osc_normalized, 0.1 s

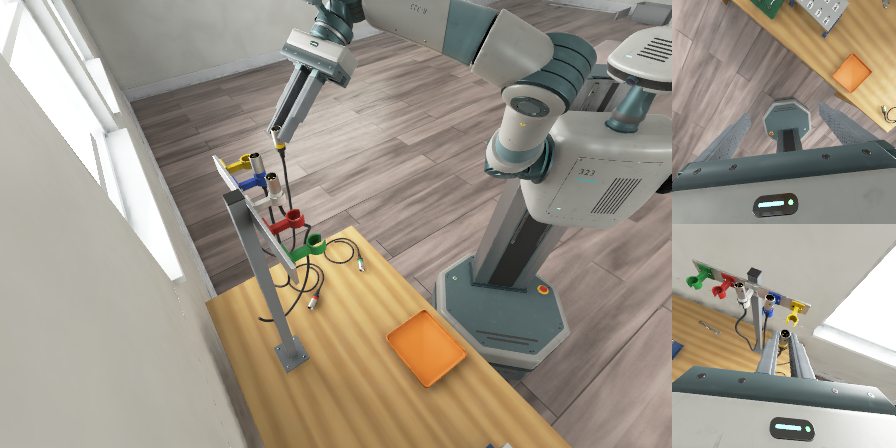R 422 -751 564, 59 -43 -69, -53 -84 7, 18. L 521 -39 475, 0 0 -100, 0 -100 0, 128. Camera 903 -535 854, -67 -17 -72, -20 98 -5

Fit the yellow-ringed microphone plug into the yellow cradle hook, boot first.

[0.005, -0.013, 0.029, 0.004, -0.017, 0.000, 1.00, 0.000, 0.000, 0.000, 0.000, 0.000, 0.000, -1.00]
